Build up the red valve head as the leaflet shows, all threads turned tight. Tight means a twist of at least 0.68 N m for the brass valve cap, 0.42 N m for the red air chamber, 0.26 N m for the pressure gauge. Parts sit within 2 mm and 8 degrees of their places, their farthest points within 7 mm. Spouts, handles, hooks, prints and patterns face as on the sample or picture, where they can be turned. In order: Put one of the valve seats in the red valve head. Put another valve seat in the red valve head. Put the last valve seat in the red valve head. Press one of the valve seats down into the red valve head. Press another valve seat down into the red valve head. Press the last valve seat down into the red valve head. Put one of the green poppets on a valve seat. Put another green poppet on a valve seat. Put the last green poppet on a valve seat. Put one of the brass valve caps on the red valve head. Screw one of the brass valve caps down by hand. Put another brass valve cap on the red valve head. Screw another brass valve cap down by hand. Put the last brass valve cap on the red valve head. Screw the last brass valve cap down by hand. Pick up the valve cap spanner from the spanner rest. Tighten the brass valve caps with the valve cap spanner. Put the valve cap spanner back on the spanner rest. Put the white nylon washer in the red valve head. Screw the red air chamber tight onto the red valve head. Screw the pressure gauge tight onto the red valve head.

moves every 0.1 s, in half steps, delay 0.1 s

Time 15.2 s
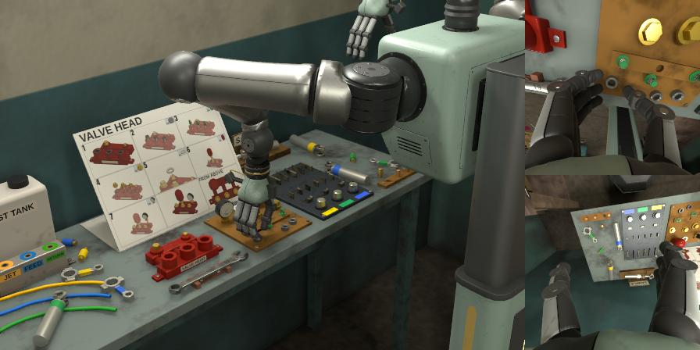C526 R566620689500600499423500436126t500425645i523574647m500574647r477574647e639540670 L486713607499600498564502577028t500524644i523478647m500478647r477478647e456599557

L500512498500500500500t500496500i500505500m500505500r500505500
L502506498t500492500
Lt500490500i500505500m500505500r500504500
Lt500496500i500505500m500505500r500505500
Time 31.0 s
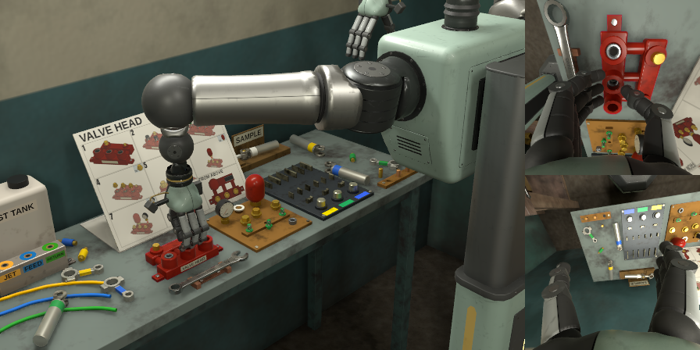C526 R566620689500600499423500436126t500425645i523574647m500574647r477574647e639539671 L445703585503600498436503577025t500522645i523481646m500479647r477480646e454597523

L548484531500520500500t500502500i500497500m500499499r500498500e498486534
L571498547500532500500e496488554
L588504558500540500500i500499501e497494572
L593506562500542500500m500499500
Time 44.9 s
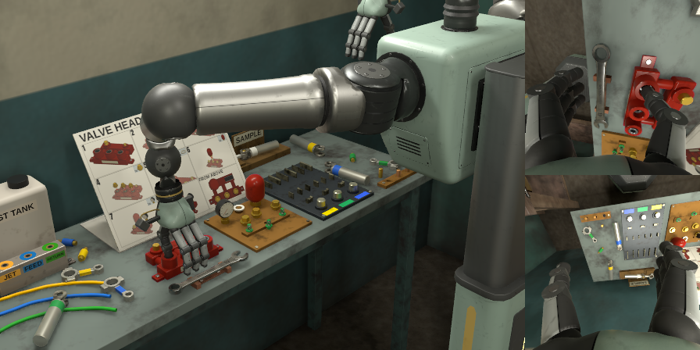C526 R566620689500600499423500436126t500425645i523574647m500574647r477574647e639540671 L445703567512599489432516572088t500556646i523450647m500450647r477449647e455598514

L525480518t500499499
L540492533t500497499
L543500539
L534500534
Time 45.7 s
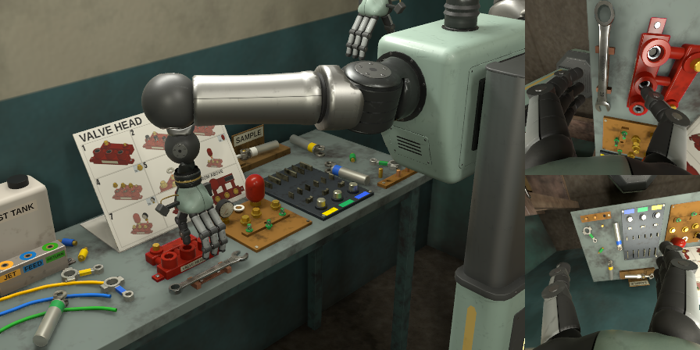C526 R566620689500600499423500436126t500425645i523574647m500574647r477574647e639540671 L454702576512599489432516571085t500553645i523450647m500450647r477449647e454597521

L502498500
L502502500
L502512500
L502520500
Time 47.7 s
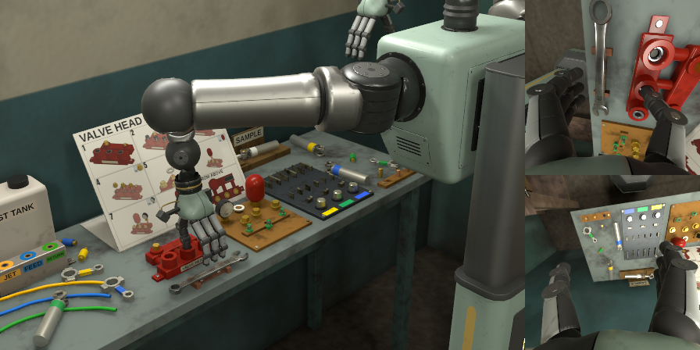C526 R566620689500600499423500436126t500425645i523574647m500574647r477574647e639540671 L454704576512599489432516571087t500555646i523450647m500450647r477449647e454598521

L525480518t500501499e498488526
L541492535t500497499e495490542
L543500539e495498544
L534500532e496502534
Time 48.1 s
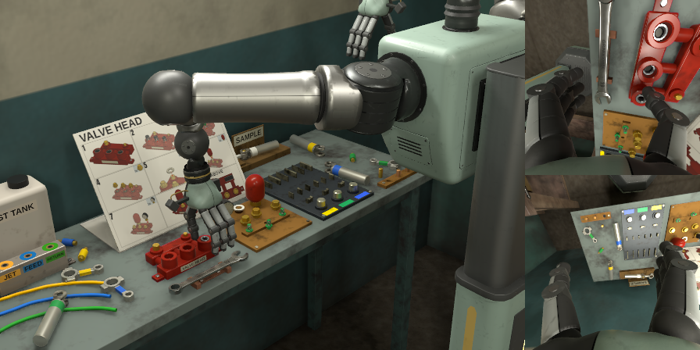C526 R566620689500600500423500436126t500425645i523574647m500574647r477574647e639539671 L461702582512599489432516571086t500554645i523450647m500450647r477449647e453596527

L525502518t500498500e498498524
Le499498512
hold
hold
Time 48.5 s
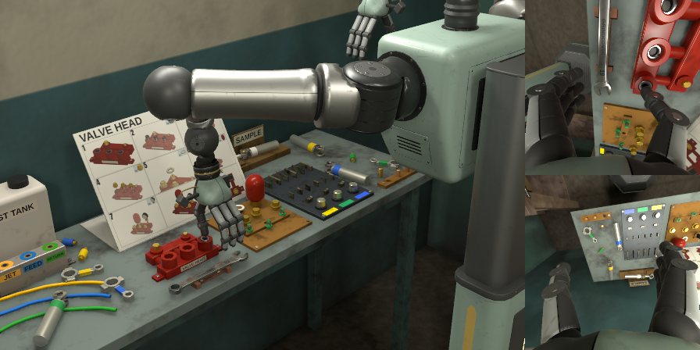C526 R566620689500600500423500436126t500425645i523574647m500574647r477574647e639539671 L464702585512599488432517571085t500552645i523450647m500450647r477449647e453596530

hold
hold
L502508500
L502516500
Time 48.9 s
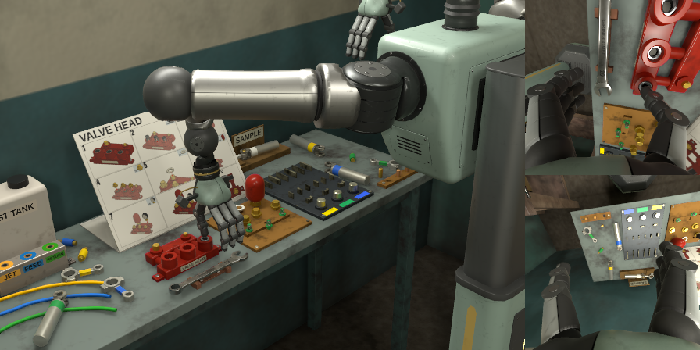C526 R566620689500600499423500436126t500425645i523574647m500574647r477574647e639539671 L464703585512599489432517571085t500552645i523450647m500450647r477449647e453597530

L502522500
L502524498
L502526498
L504526498t500501500
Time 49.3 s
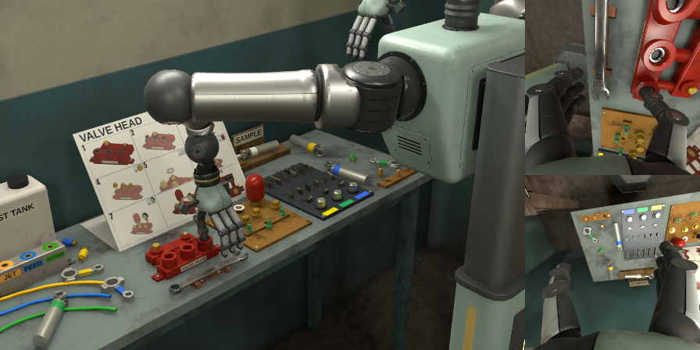C526 R566620689500600500423500436126t500425645i523574647m500574647r477574647e639539671 L463707585512599489432516571083t500551645i523450647m500450647r477449647e453599531

L504526498
L506532494t500503500
L506530494t500505500
hold
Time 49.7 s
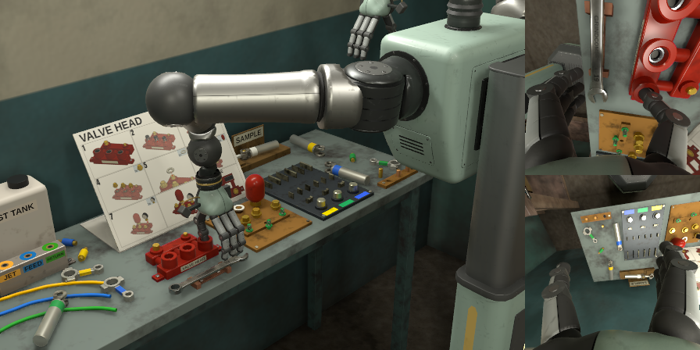C526 R567620689500600500423500436126t500425645i523574647m500574647r477574647e639539671 L463709585508599492431511571081t500549644i523450647m500450647r477449647e453600530

Lt500506501
Lt500507502
L506522494t500508502
L504508494t500509502
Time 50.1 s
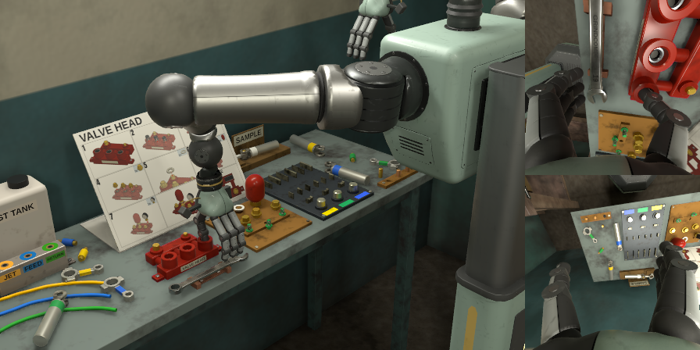C526 R567620689500600499423500436126t500425645i523574647m500574647r477574647e639540671 L463709585508599493430511571081t500549644i523450647m500450647r477449647e453600529

L502490496t500509502
L500478498t500509501
L502468502t500504500i500501500m500502500r500502500
L509466509t500500499i500505500m500505500r500505500
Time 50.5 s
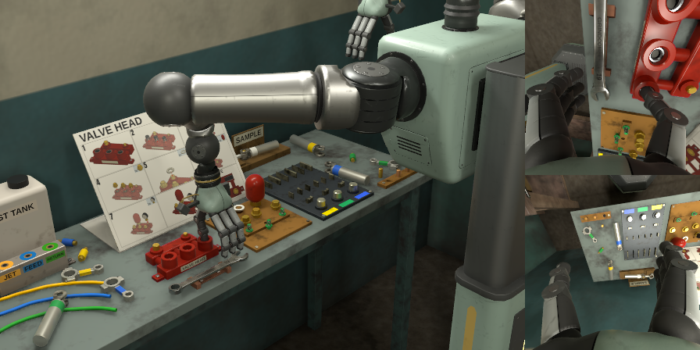C526 R566620689500600499423500436126t500425645i523574647m500574647r477574647e639540671 L464704585511599489432516571086t500554646i523450647m500450647r477450647e453598530

L515468521i500508500m500509500r500508500
L529484544500502500500i500510500m500511500r500511500e499486550
L541496567502502502500i500511500m500512500r500512500
L546502581i500512500m500512500r500512500
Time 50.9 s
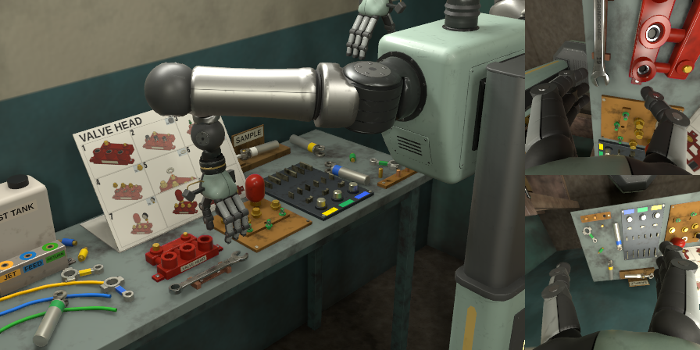C526 R566620689500600500423500436126t500425645i523574647m500574647r477574647e639539671 L470701597511599490432515572073t500553645i523462647m500462647r477462647e453596539

L548504583502500502500i500512500m500512500r500512500
L548502579i500512500m500512500r500512500
L545504573504502502500i500512500m500512500r500512500
L532512550i500512500m500511500r500511500
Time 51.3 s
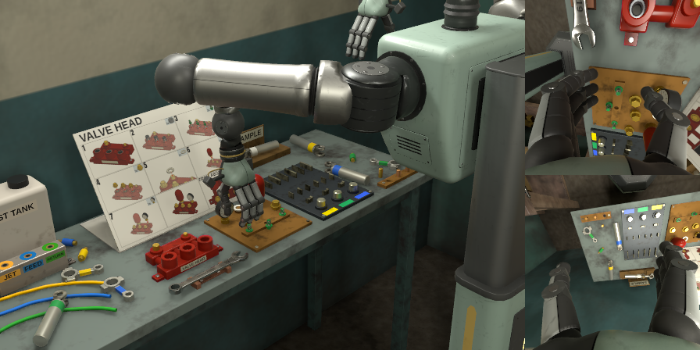C526 R566620689500600499423500436126t500425645i523574647m500574647r477574647e639539671 L478702612510599490432514572060t500553645i523474647m500475647r477474647e456597556

L518520527t500485500i500504499m500503499r500503499
L507514510t500495500i500501500m500501500r500501500
L502504500t500494500i500502500m500502500r500503500
Lt500495500i500503500
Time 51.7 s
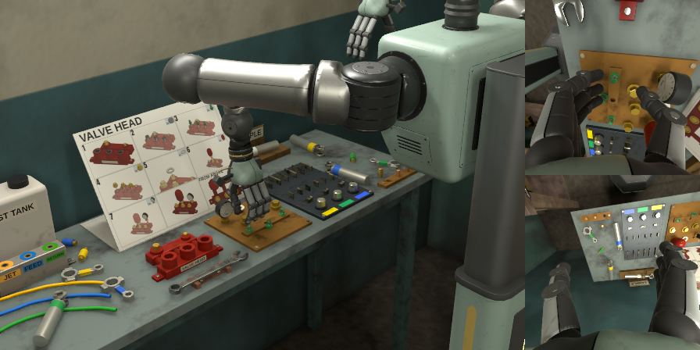C526 R566620689500600499423500436126t500425645i523574647m500574647r477574647e639539671 L480705616509599491433513573049t500546645i523479647m500479646r477479647e457599561

Lt500492500m500503500
Lt500489500
Lt500488500
Lt500488500
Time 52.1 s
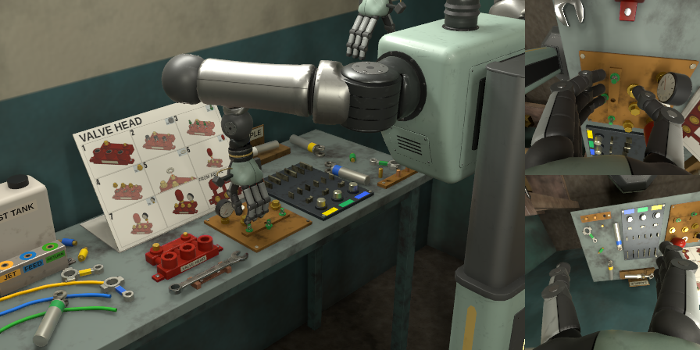C526 R566620689500600499423500436126t500425645i523574647m500574647r477574647e639539671 L480705616509599491433513573037t500537645i523482647m500482646r477482647e457599560

L500500498t500488500
Lt500487500
Lt500491498i500505499m500504499r500504499
Lt500479491i500512496m500512496r500512496
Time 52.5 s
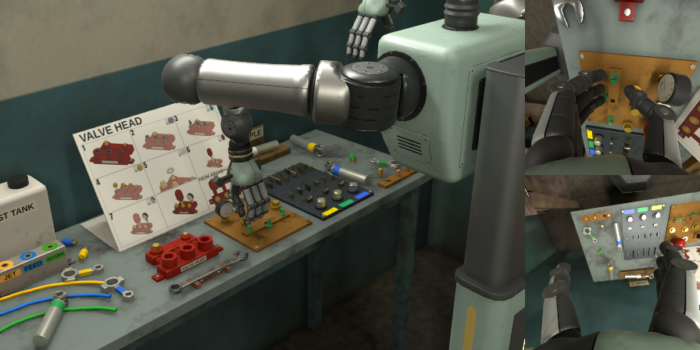C526 R566620689500600499423500436126t500425645i523574647m500574647r477574647e639539671 L480705616509599491433513573023t500524645i523482646m500482646r477482646e457599560

Lt500498500i500499500m500499500r500499500
L502506498t500499500i500498500m500499500r500499500
L502520496500500502500t500505504i500493502m500493502r500493502
L500528496e501508512
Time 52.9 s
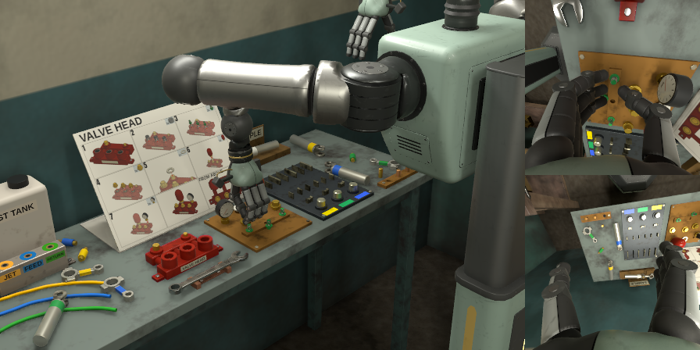C526 R566620689500600499423500436126t500425645i523574647m500574647r477574647e639539671 L480707615509599491433513573016t500518644i523484646m500484646r477484646e457601561

L500528498i500498501e503512512
L502518500t500499500i500503500m500503500r500503500e503512508
L502508498t500495500i500505500m500504500r500504500
Lr500505500
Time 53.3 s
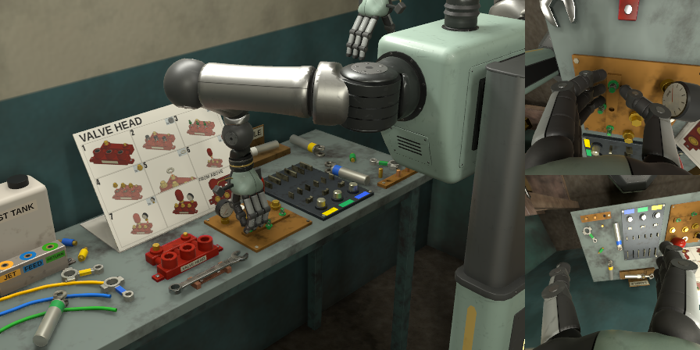C526 R566620689500600499423500436126t500425645i523574647m500574647r477574647e639540671 L480712615509599491433512573015t500518645i523485646m500485646r477485646e457602562

Lt500495500i500505500m500504500r500504500
Lt500495500i500505500m500504500r500504500
Lt500496500m500504500r500504500
Lt500498499i500500499m500501500r500501500
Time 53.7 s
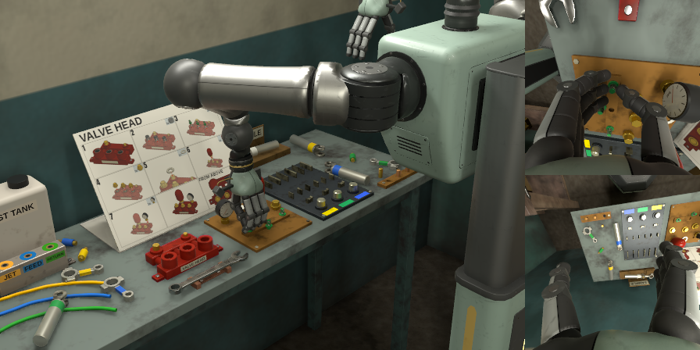C526 R566620689500600499423500436126t500425645i523574647m500574647r477574647e639540671 L480712615509599491433512573009t500514645i523490647m500487647r477489646e457602562

Lt500495498i500501499m500502499r500501499
Lt500493497i500502499m500504498r500502499
Lt500493497r500502499
Lt500493497i500503499m500506498r500503499
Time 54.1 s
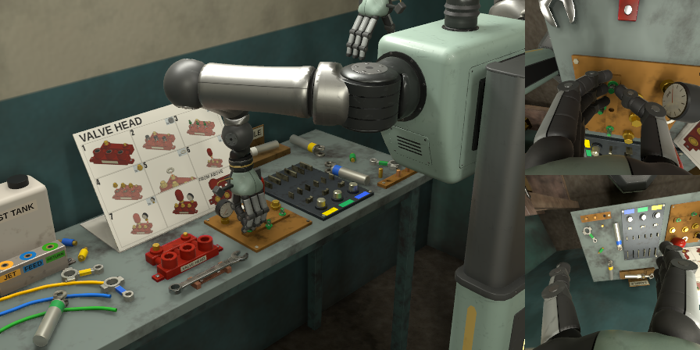C526 R566620689500600499423500436126t500425645i523574647m500574647r477574647e639540671 L480712615509599491432512573007t500512644i523491645m500486647r477491646e457602562

L502496498t500494498m500507498
L502488498t500495498
L500474498m500508497
L496460494
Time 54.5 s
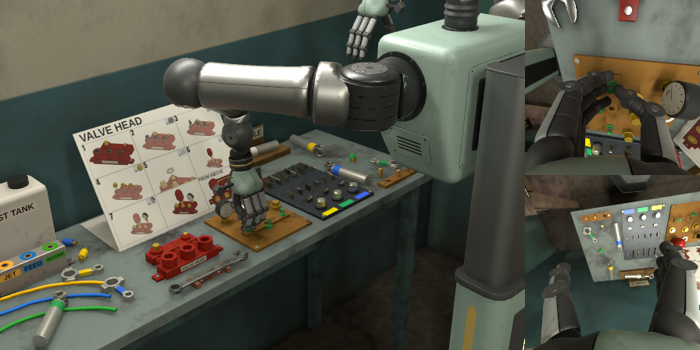C526 R566620689500600499423500436126t500425645i523574647m500574647r477574647e639540671 L480708615509599491433512573007t500511644i523493645m500486647r477493645e457601561

L481456479
L455460457
L434470440500502500500
L425482431e489484431
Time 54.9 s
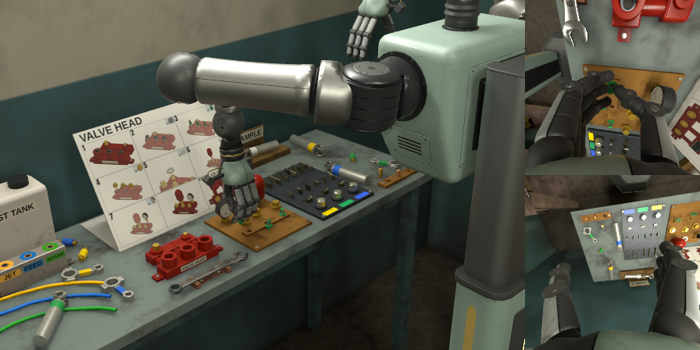C526 R567620689500600499423499436126t500425645i523574647m500574647r477574647e639540671 L471701608508599492433512573007t500511644i523493645m500486647r477493645e454596550

L421490429e491486430
L421490431500502500500
L423492431
L425490431
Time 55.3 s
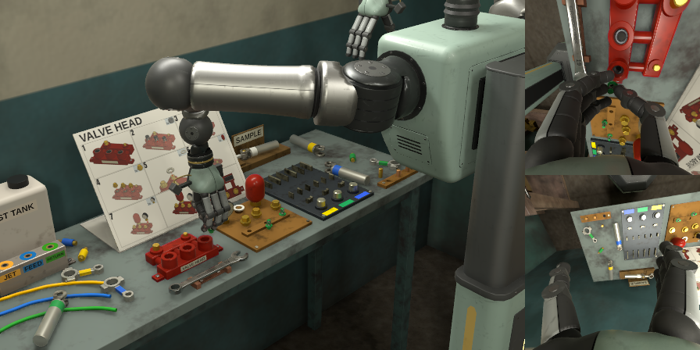C526 R566620689500600499423500436126t500425645i523574647m500574647r477574647e639539671 L454699593509599492434512574007t500511644i523493645m500486647r477493645e453594534

L423490429498502502500
L425490433
L440496444
L461508463
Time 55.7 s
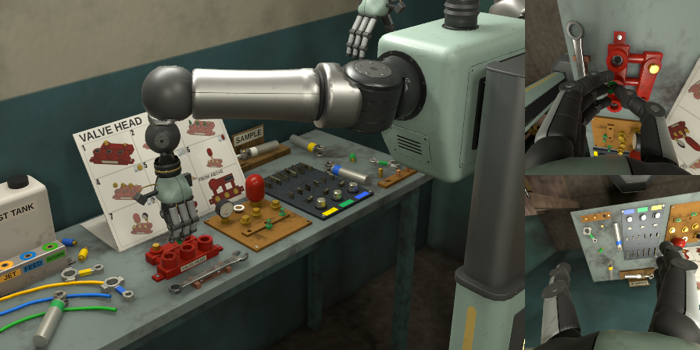C526 R566620689500600499423500436126t500425645i523574647m500574647r477574647e639539671 L437698578509599492434512575007t500511644i523493645m500486647r477493645e454595523

L481512481
L493506492500502500500
hold
hold
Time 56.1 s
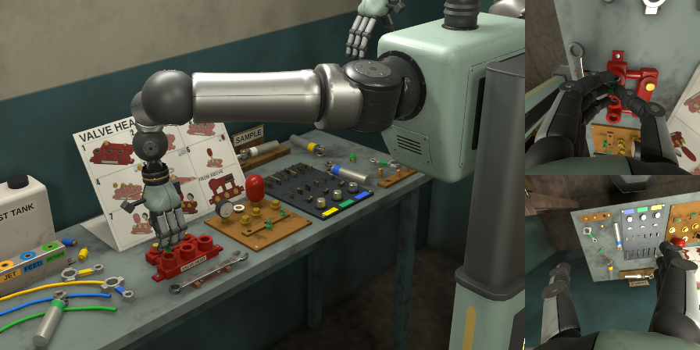C526 R566620689500600499423500436126t500425645i523574647m500574647r477574647e639539671 L435700576509599491435512575007t500511644i523493645m500486647r477493645e454596522

hold
hold
Lt500496499m500509497
L504498502
hold
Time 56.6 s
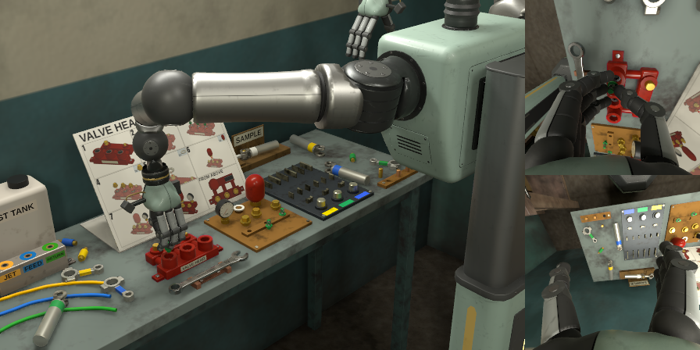C526 R566620689500600499423500436126t500425645i523574647m500574647r477574647e639539671 L436700576509599491435512575007t500512645i523493645m500487647r477493645e454596522

hold
hold
L500506500
L498514500
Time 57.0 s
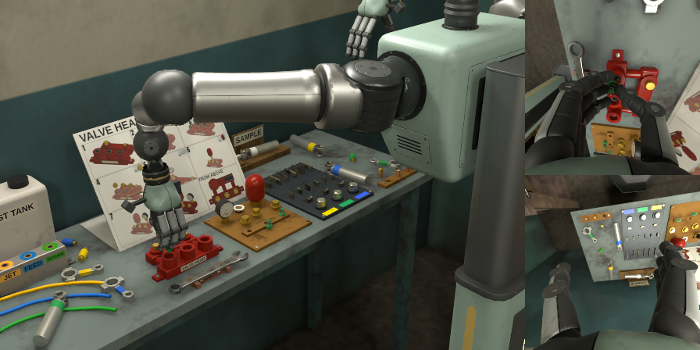C526 R566620689500600499423500436126t500425645i523574647m500574647r477574647e639539671 L436701576509599492435512575007t500512645i523493645m500487647r477493645e454596523

L500516500e499502514
L502514500m500506498e499502516
L502512500t500498499m500502499e499504510
L504510498t500501500m500499500
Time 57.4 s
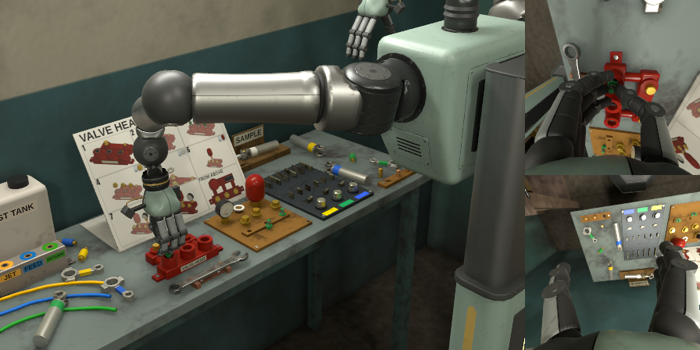C526 R566620689500600500423500436126t500425645i523574647m500574647r477574647e639539670 L435704577509599491435512575007t500512645i523493645m500487647r477493645e454596524

L504508498i500499500r500499500
L502502500t500501500i500498500r500498500
Lt500502500m500499500
Lt500504500i500496500m500497500r500496500
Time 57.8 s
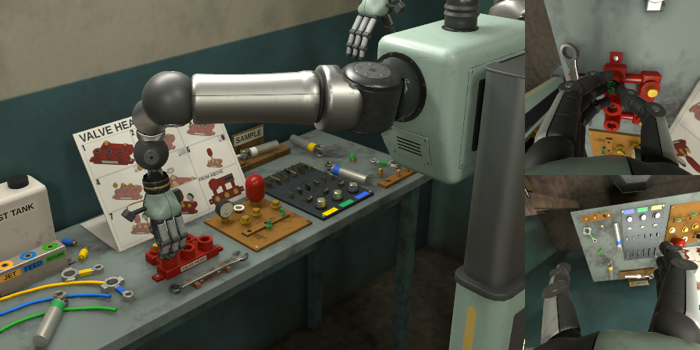C526 R566620689500600499423500436126t500425645i523574647m500574647r477574647e639540671 L435705576509599491435512575010t500513645i523492645m500485647r477491645e454597524

Lt500508500i500493501m500494500r500493501
Lt500509500i500492501m500496499r500493501
Lt500509500i500494501m500498499r500494501
Lt500505501i500496501m500501500r500496501
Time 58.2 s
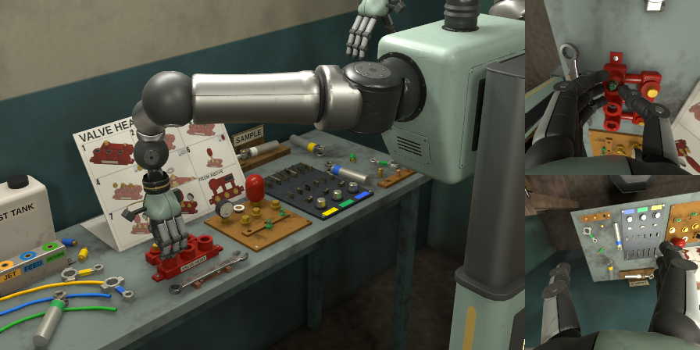C526 R566620689500600499423500436126t500425645i523574647m500574647r477574647e639540671 L435706576509599491435512575021t500520644i523485646m500481646r477485646e454597524

L502496500t500500501
L502490500
L504484500t500498500
L515478507500508500500
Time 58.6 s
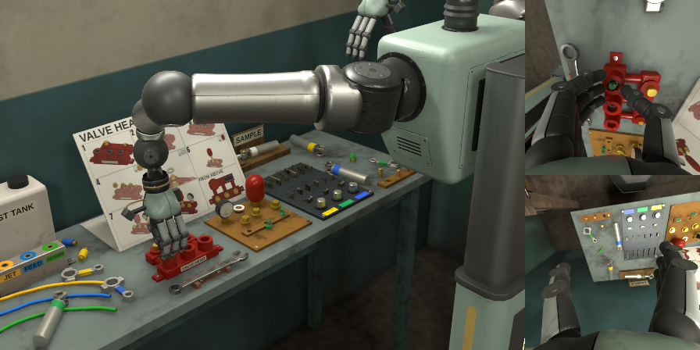C526 R566620689500600499423500436126t500425645i523574647m500574647r477574647e639540670 L436704576509599491435512575021t500521645i523483646m500482647r477483646e454597524

L527474518500520500500i500499500
L551482537500542500500t500499500
L572494553500560500500
L585500564500570500500
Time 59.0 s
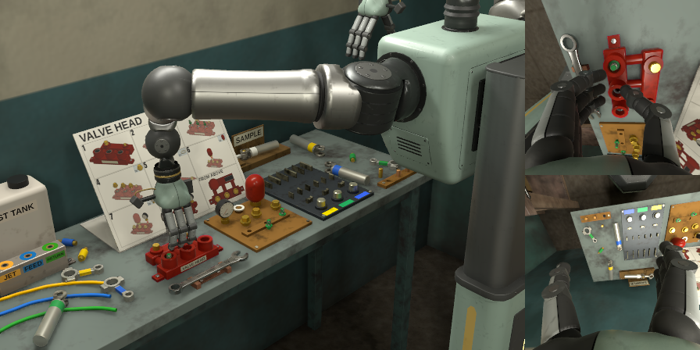C526 R566620689500600500423500436126t500425645i523574647m500574647r477574647e639540670 L447701585505599489466512593020t500520645i523482646m500482647r477483646e453594529

L585500564500572502500e501486576
L587500562500572500500e503484578
L587500562500572500500e508488584
L587502562500572500500e512492585
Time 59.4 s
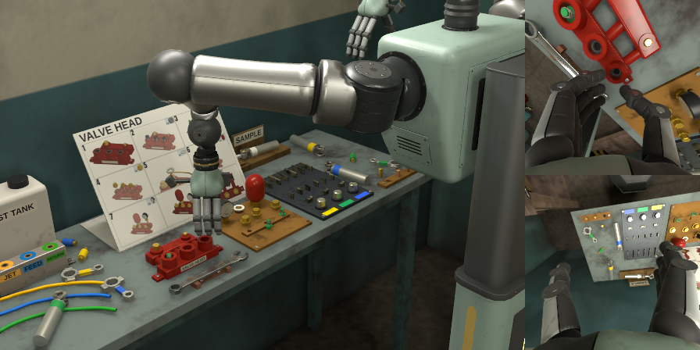C526 R566620689500600500423500436126t500425645i523574647m500574647r477574647e639539671 L463701598499599488512512599020t500520645i523482646m500482647r477483646e454591545

L586502560500572500500e518492589
L588500562500572500500
L587500562500572498500
L584500560500570498500
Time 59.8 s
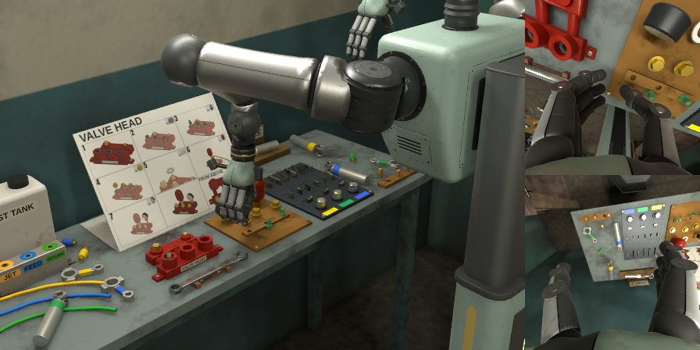C526 R566620689500600499423500436126t500425645i523574647m500574647r477574647e639539671 L483702613493599490567512573020t500520645i523482646m500482647r477483646e459590564

L578502555502566500500
L555512538502546500500
L531520520500526500500
L513514507500512500500
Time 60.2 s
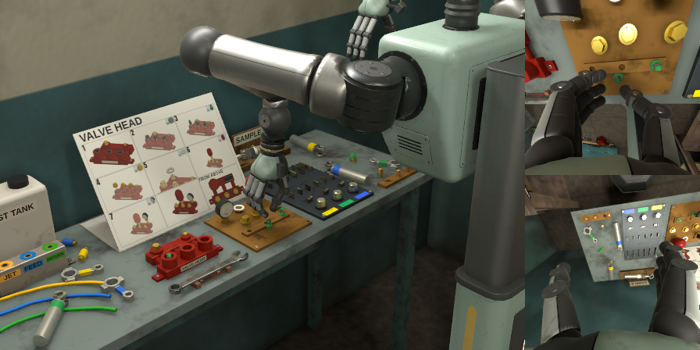C526 R567620689500600499423500436126t500425645i523574647m500574647r477574647e639539671 L493704620490599493585512551020t500520645i523482646m500482647r477483646e465591577

hold
hold
hold
hold
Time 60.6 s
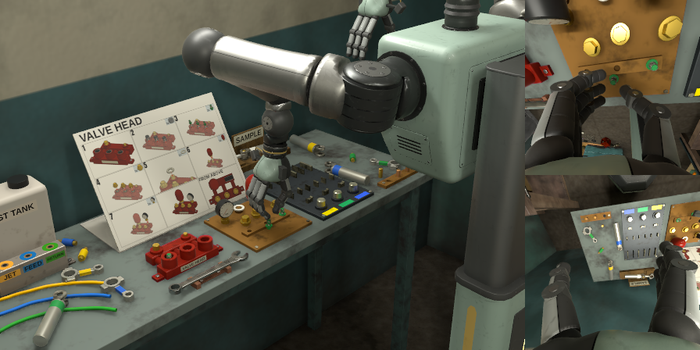C526 R567620689500600499423500436126t500425645i523574647m500574647r477574647e639539671 L493705621490599494586512549020t500520645i523482646m500482647r477483646e465591578

hold
L500500498
L498500496
hold
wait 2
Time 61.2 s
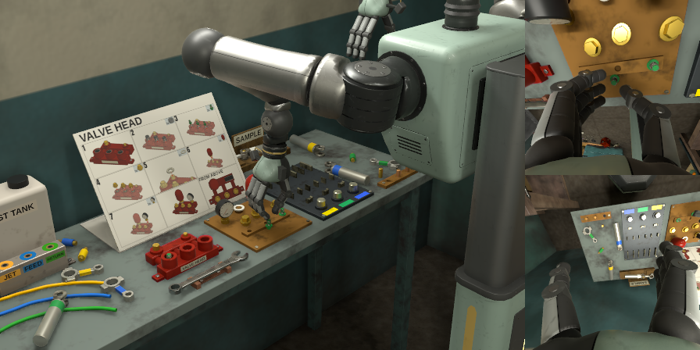C526 R566620689500600499423500436126t500425645i523574647m500574647r477574647e639539671 L493705621490599494586512550020t500520645i523482646m500482647r477483646e465592578

L500512498
L500526498
L502530496
L502524496t500498500i500501500m500502500r500501500
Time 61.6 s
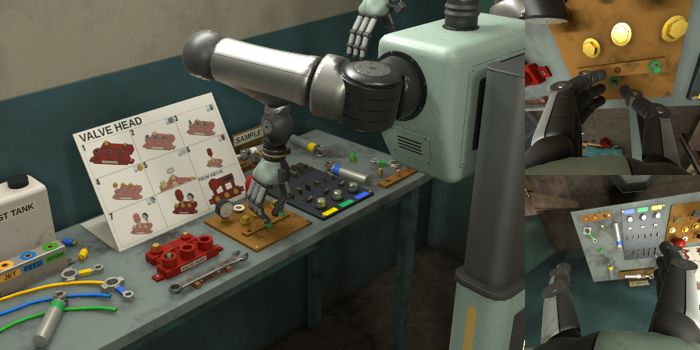C526 R567620689500600499423500436126t500425645i523574647m500574647r477574647e639539671 L493710620490599493586512550020t500520645i523482646m500482647r477483646e465595579

L500514498t500494500i500504500m500505500r500504500
Lm500505500
Lt500494500i500504500m500505500r500505500
L502498498t500495500i500504500m500505500r500505500
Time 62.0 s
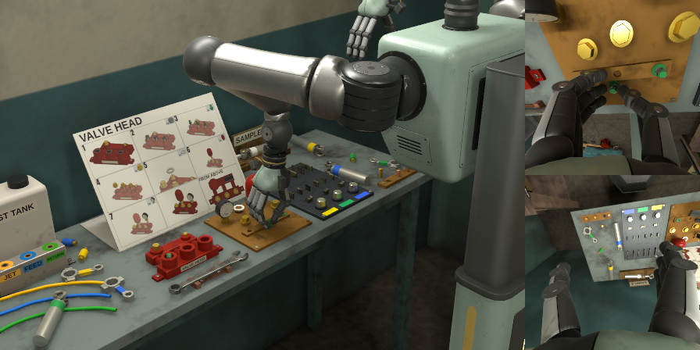C526 R566620689500600499423500436126t500425645i523574647m500574647r477574647e639539671 L492712620490599493586512550011t500515645i523485646m500486647r477486646e465596579

Li500504500
Lt500498499i500499500m500502499r500499500
Lt500495497i500500499m500503498r500500499
Lt500492496i500501499m500505498r500502499
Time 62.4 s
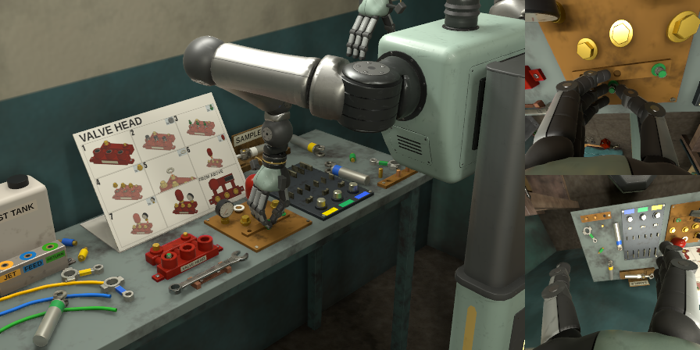C526 R567620689500600499423500436126t500425645i523574647m500574647r477574647e639539671 L492711620490599494586512550008t500513645i523488646m500487647r477489646e465596579

Lt500492496i500503499m500506498r500503499
Lt500493497
Lt500494498m500508497
L502492498
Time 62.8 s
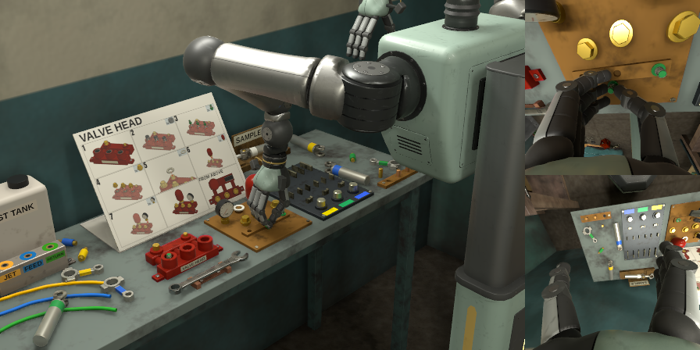C526 R566620689500600499423500436126t500425645i523574647m500574647r477574647e639539671 L492712620490599494586512550007t500511644i523490645m500486647r477491645e465596579

L500482498
L491474493i500501500r500501500
L479472481
L455474465e479476453
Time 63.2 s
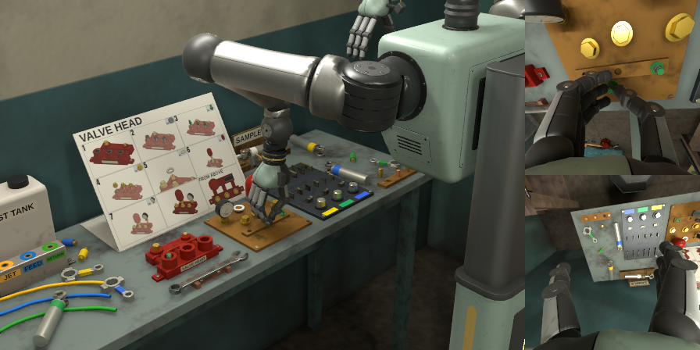C526 R567620689500600499423499436126t500425645i523574647m500574647r477574647e639539671 L490707619490599494586512550007t500511644i523490645m500486647r477492645e464593576

L434480448e467492426
L422482439e461504404
L419484437500498500500
L418482440
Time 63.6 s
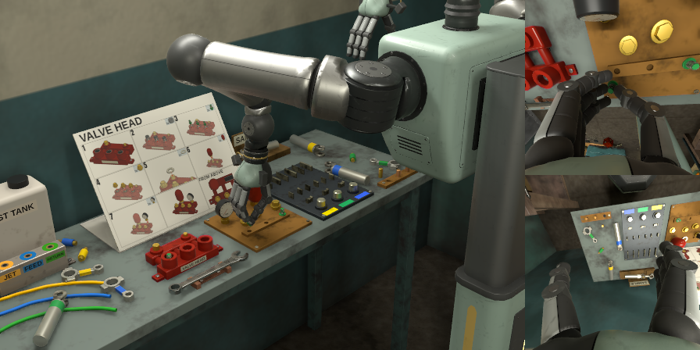C526 R566620689500600499423499436126t500425645i523574647m500574647r477574647e640540670 L477704609490599494586511550007t500511644i523491645m500486647r477492645e457591557

L420482439
L424484439m500509497
L422482441
L424482441e497510422
